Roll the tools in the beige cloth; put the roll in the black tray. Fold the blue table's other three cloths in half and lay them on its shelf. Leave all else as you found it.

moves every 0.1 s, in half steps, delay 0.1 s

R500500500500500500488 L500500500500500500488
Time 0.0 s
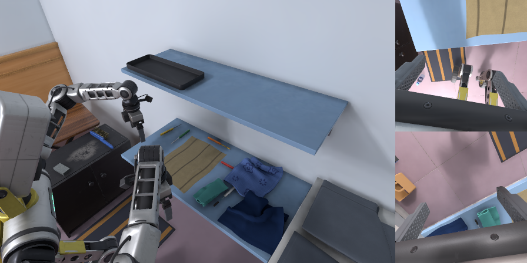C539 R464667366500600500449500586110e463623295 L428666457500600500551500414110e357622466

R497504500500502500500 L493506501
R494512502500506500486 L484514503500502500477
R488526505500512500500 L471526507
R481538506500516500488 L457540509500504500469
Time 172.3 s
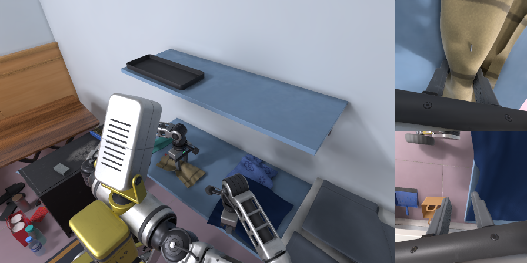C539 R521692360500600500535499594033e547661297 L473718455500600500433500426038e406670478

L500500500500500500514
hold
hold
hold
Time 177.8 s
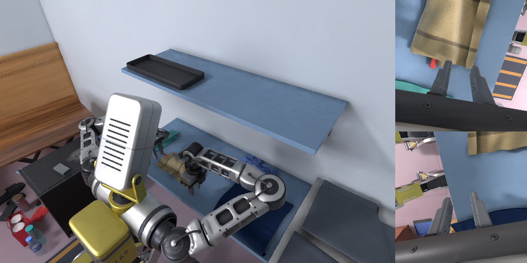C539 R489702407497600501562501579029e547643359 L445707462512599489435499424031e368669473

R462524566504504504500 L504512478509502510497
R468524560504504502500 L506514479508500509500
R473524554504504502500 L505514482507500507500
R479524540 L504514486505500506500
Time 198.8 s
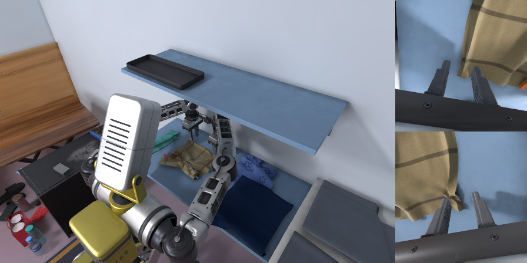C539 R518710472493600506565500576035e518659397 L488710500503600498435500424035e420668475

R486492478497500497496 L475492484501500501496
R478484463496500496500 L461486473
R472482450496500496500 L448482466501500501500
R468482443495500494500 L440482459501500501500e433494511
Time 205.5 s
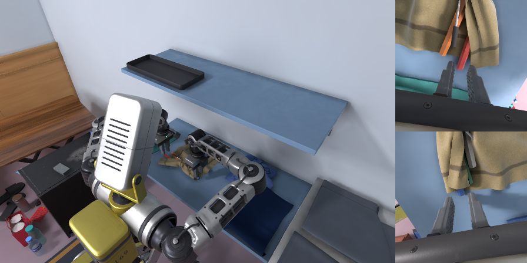C539 R494710435500600500568500574024e538650378 L452711474500600500432500426021e381671477

hold
hold
R501510499500498500500 L500508500500506500500
R501518499500496500500 L500518503499512501500
R501524499499494499500 L500522503499510501500
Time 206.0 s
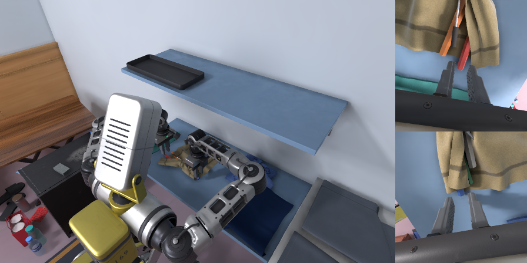C539 R494711435500600500567500574024e538651378 L452711474500600500431500428021e381671477

R501524499 L499522501500508500500
R501522499500498500500 L499520501
R500518500 L500516500
R500514500 L500512500
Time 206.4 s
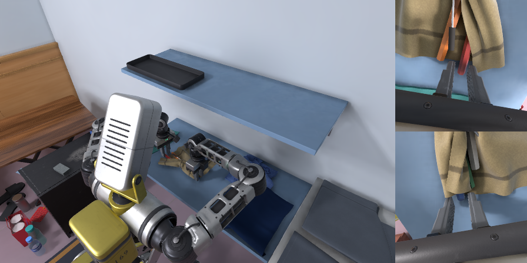C539 R494716434500600500565500576024e539653379 L452716474500600500426500432021e381673477

R500508500 L500508500
R500504500
hold
L500500500
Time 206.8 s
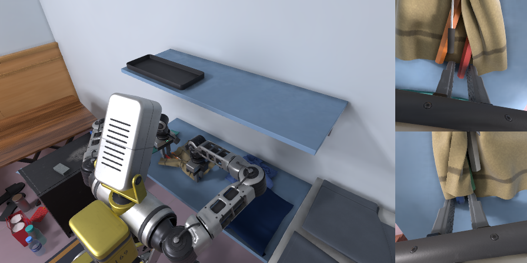C539 R494718435500600500565500576024e539654379 L452718474500600500427500432021e381673477

R500500500500500500497
R500500500500500500490 L500500500500500500479
R500500500500500500490
R500500500500500500486
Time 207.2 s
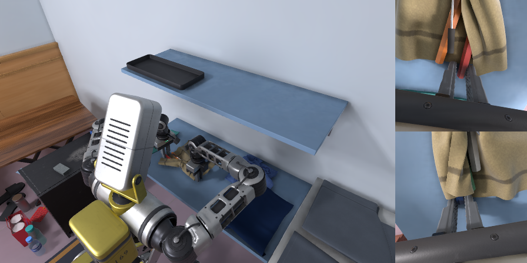C539 R494718435500600500565500576013e539654379 L452718474500600500427500432012e381673477

hold
hold
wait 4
R503500497 L497500503
R506498495 L495498507
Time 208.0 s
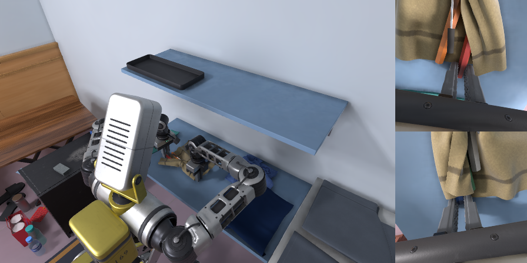C539 R494718435500600500565500576012e539654379 L452718474500600500426500432012e381673477

R509498492 L492498509
R512498489 L489496512500498497500
R512498489 L489498512
R512498489 L488498511500500500500
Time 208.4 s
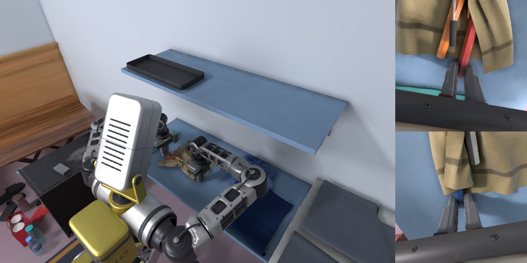C539 R496718433500600500565500576012e540654377 L450717476500600500427500432012e378673476

R513500488 L488498513
R515500487 L488498513
R515500487 L488498513
R515500487 L486498515
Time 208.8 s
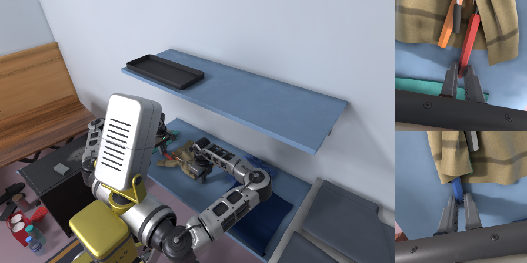C539 R499718430500600500565500576012e543654374 L447717479501600500427500432012e376673476

R515500487 L486498515
R516500488 L486498515
R516500485 L485496516
R519498483 L483496517
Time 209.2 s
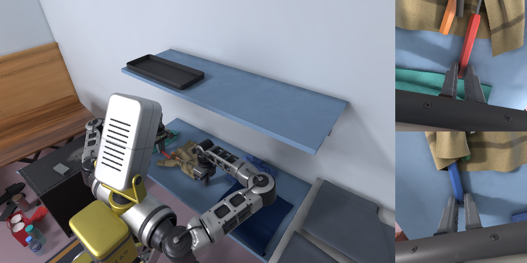C539 R502718427500600500565500576012e545654370 L444717482500600500427500432012e373673475

R519498483 L483496517
R516500485 L485496516
R513500488 L489496512
R510500494 L494496508
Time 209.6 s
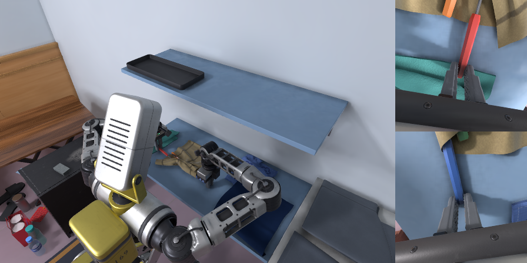C539 R506717424500600500565500576012e548654365 L441716486500600500427500432012e370672474

R504500496 L496498504
R501500499
hold
hold
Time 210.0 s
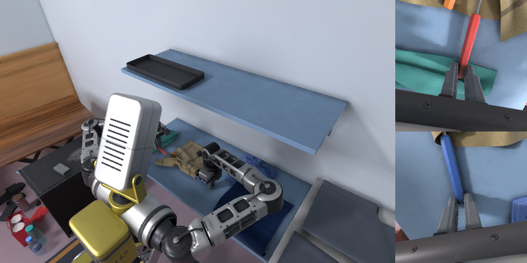C539 R508717423500600500565500576012e548654364 L440715487500600500427500432012e369672474

hold
R504500496 L497498503
R512500489 L495496507
R519500483 L491494511
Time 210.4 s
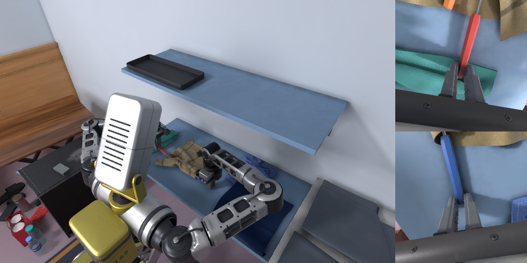C539 R508717422500600500565500576012e548654363 L439715487500600500427500432012e369672474

R524500479501502501500 L488492513
R527498476 L486492515
R528498475500500500500 L488492513
R528498478 L489490512
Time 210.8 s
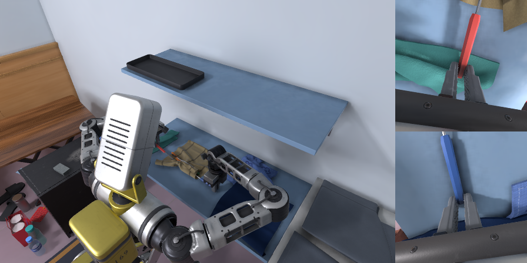C539 R513717418499600501566500575012e551655357 L437714490500600500427500432012e368672473

R527498476 L488490511
R527496476e506494468 L488490511
R527496479 L491490511
R521494481 L494490508
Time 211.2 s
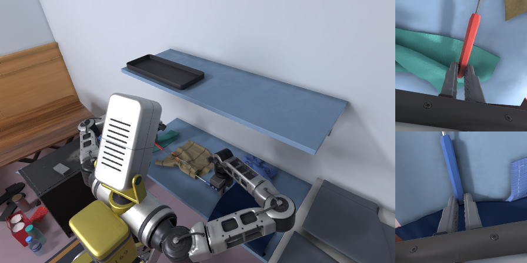C539 R520717413500600500565500576012e553655349 L434712492501600500427500432012e366671472

R515492490 L497488505
R510480502 L505484509e511488506
R509468513 L518482514501498501500
R511460525 L527482516501496501500
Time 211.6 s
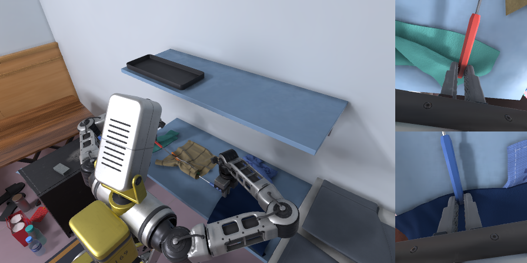C539 R523714411500600500566500576012e554654345 L434709494500600500427500432012e367670473

R514458533 L533484519500494500500
R512470538 L537488518500494500500
R509486540 L543494515500494500500
R502494551 L549500510
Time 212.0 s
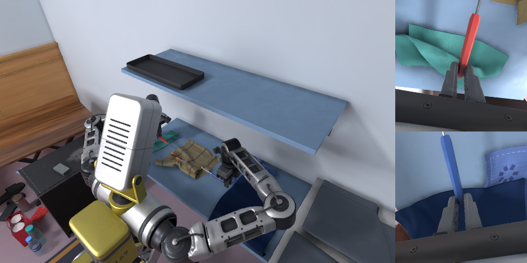C539 R526706417500600500565500576012e552651350 L441705498500600500430500429012e375669476

R497496564 L558502505500496500500
R493498570 L564502500501494499500
R490500573 L568502496501494499500
R487500573 L568502493500496500500
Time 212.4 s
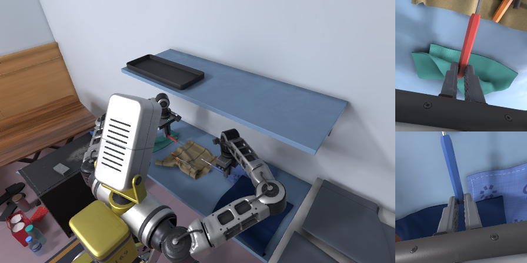C539 R525705431499600500565500576012e548651362 L454705499500600500432500426012e387669478

R484500570 L564502491500496500500
R481500560 L555502489
R478500551 L546504489
R477506544 L540508488e533496498
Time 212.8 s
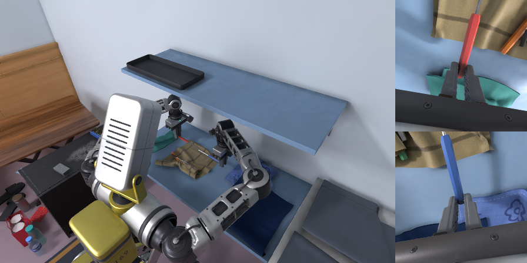C539 R522705446500600500565501576012e540652376 L467706498499600500435500424012e400668479

R476512540 L536512487
R476518540 L533516486
R476524537 L531522486
R478522533 L529520488
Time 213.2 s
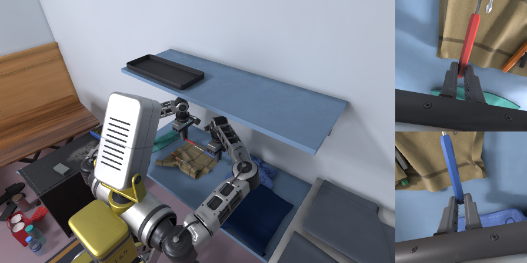C539 R517707455500600500566500576012e533653385 L476708495500600500435500424012e408668478

R481520527 L525518489
R485516519 L517514493
R489510512 L510508496
R495506507 L504504496
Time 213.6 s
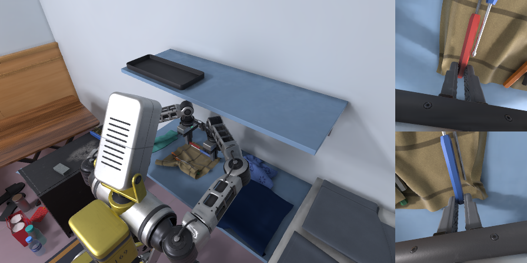C539 R512712461500600500565500576012e528656390 L481712492500600500435500424012e412670477

hold
R500500500 L500500500
hold
hold
R500504500 L500504500
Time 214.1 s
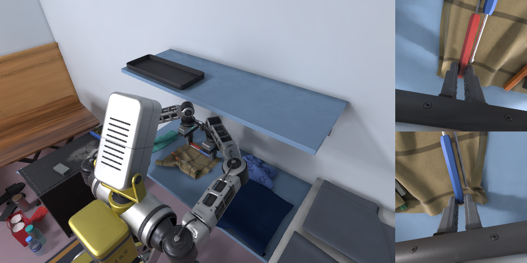C539 R512713462500600500565500576012e527657391 L482713492500600500435500424012e413671477

R500510500 L500508500
R500516500 L500514503
R500518500 L500518503
R503516500 L500516500
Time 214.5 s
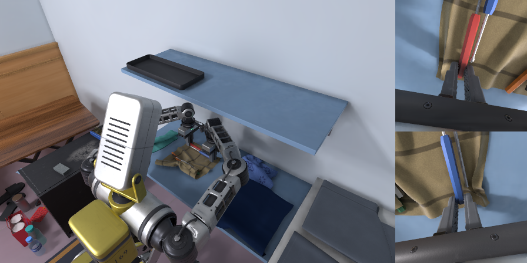C539 R512715462500600500565500576012e527658391 L482715492500600500435500424012e412671477

R503512500 L500510500
R500506500 L500506500
hold
hold
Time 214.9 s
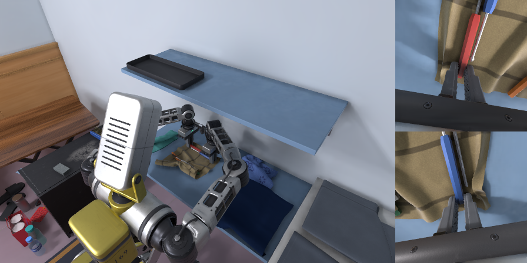C539 R512717462500600500566500576012e527659391 L482717492500600500435500424012e412673477

hold
R500500500500498500510 L500500500499500499510
R500500500500498500506 L500500500499500499506
hold
hold
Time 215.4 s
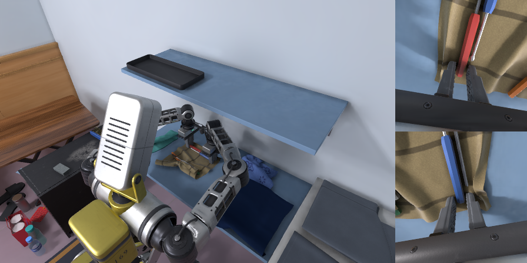C539 R512717462500600500565500576018e527659391 L482717492500600500435500424018e412673477

hold
hold
R500490500 L500488500
R500478500499502499500 L500476500501498501500
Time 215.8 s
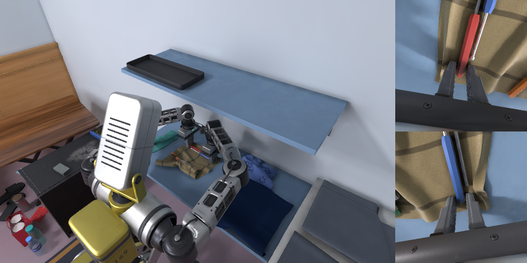C539 R512717462500600500565500576018e527659391 L482717492500600500435500424018e412673477

R497466500 L499466499
R495460497500500500505 L493460495501500501505
R488452487 L480452486
R479448476500500500506e506484495 L463450476500500500507e466474506
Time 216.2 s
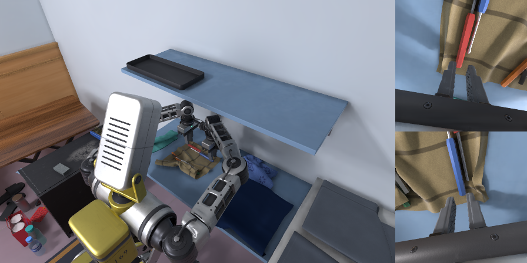C539 R511709461500600500565500576023e527656391 L481709491499600501435500424023e412670477

R472458469e510468481 L455458470e451466505
R470472466 L450470464e446476505
R464480460 L442480455e442488503
R457488455499500501503 L436490452499500501503e439492500
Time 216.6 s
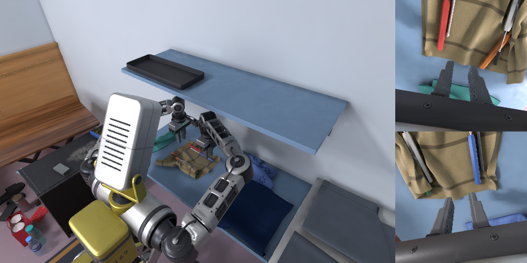C539 R505701454501600500565500576025e529649387 L470700484500600501435501424025e402664479

R456490453 L435492451e436488497
R459490456 L439492452e439486495
R467496465 L453494462e455490494
R479498476 L468498472
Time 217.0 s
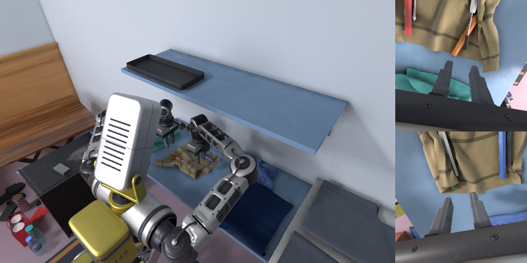C539 R495699444500600500565500576028e532645383 L457699474500600501435501424028e388662478

R489498488 L484500485
R496500496500500500503 L496500496499500501503
hold
hold
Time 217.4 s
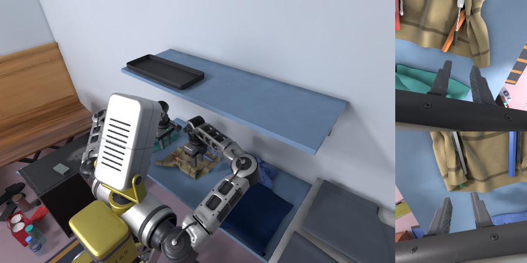C539 R493699442500600500565500576031e533644382 L454698471499600500435500424031e384661477

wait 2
R496504501501500499500 L492508497500492500497
R491512502504500496500 L482516495500484500494
R487520501509500492500 L471524491500476500500
R484524500510500491503 L465532488500470497500
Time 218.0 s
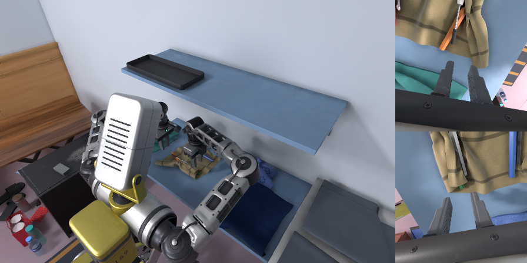C539 R492700442502600501565498576031e533645382 L452700470499600500440500420025e383662477

R484526503512500492500 L465536488500468497500
R486528502510500494500 L467536489500470500497
R490526501507500493500 L475532490500476500500
R493524501506500495500 L482530492500482500500
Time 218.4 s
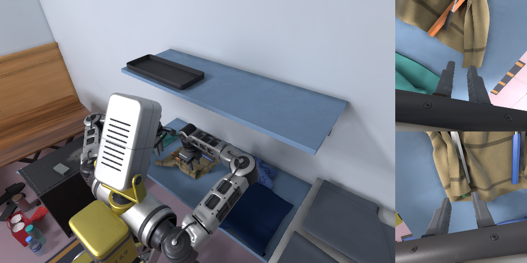C539 R489706442508599510565488575034e532645383 L444708468500600500460501408022e374665475

R494524500 L488528495499488501500
R497522500501500499500 L490526495499490501500
R500520500 L495522497
R500518500501500499500 L499520499
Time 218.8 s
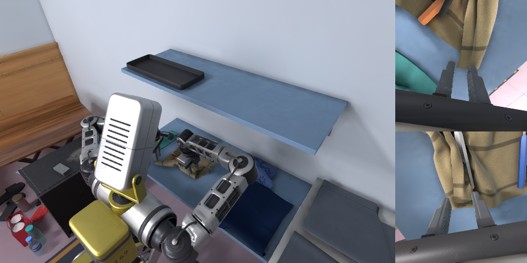C539 R488711443511599513565484574034e531646384 L441714466500600500471500404022e370668474

R500516500 L500516500
R500512500 L500512500
hold
hold
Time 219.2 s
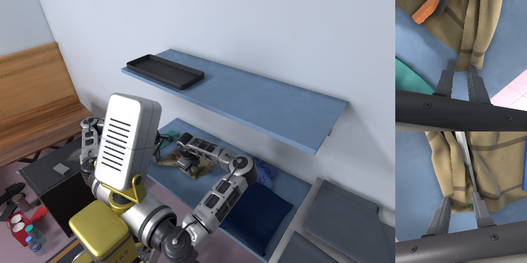C539 R488714442511598513565483574034e532648384 L441718466500600500471500404022e370669474

hold
hold
L500502500
hold
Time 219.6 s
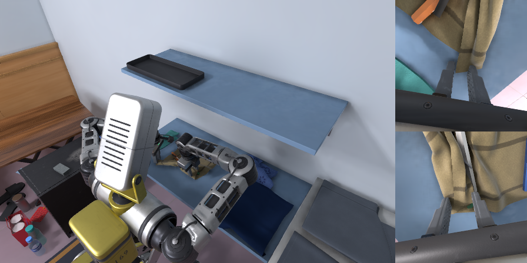C539 R488715442511598513565483574034e532648384 L441718466500600500471500404022e370669474

L500502500
L500502500
L500502500
L500502500500500500495
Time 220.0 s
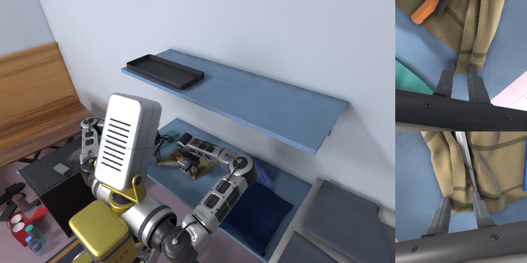C539 R488715442511598513565483574034e532648384 L441718466500600500471500404022e370669474

hold
L500502500
hold
L500504500500500500495
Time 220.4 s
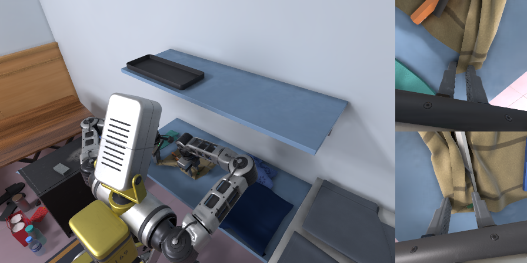C539 R488715442511598513565483574034e532648384 L441718466500600500471500404017e370669474

hold
L500502503
hold
L500502500500500500497
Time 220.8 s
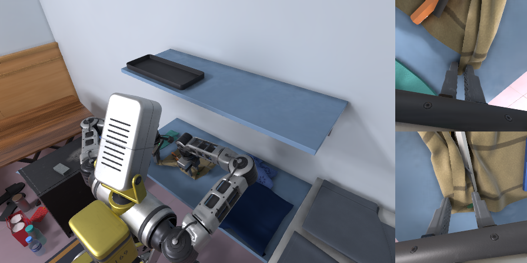C539 R488715442511598513565483574034e532648384 L441718466500600500471500404012e369669474

L500504500
hold
L500502500
L500502500500500500497
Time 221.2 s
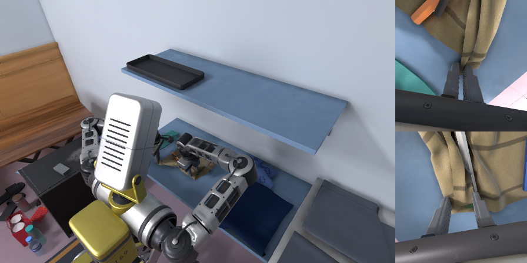C539 R488714442511598513565483574034e532648384 L441718466500600500471500404008e369669474

hold
hold
hold
hold
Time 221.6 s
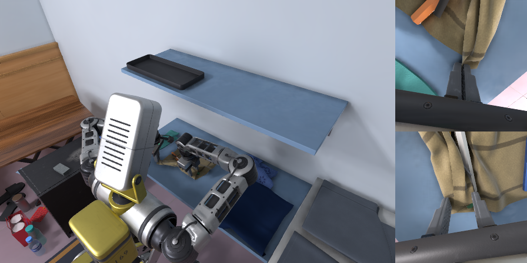C539 R488715442511598513565483574034e532648384 L441718466500600500471500404003e369669474

hold
hold
L500504500
hold
L500502500
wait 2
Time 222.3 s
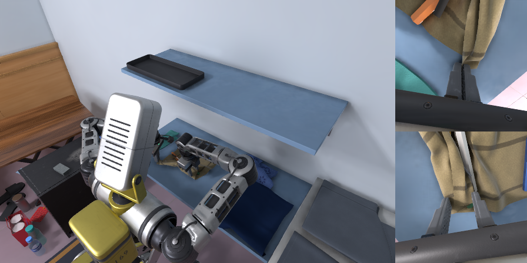C539 R488715442511598513565483574034e532648384 L441718466500600500471500404003e369669474

hold
hold
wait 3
L500504500
hold
